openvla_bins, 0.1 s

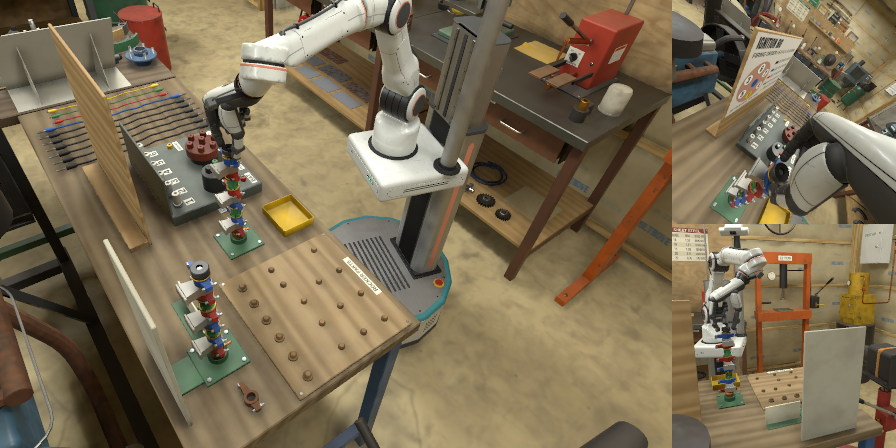R -260 -187 1089, -8 70 71, -67 -56 49, 25, tips 21 34 177, 22 99 178, 9 62 105, -14 57 94, -30 55 84. Base. Camera 983, 8 -70 -71

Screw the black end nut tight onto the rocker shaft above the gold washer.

128 126 125 128 128 128 53 129 125 128 128 131 128 128 128 128 128 128 128 128 128 128 128 128 128
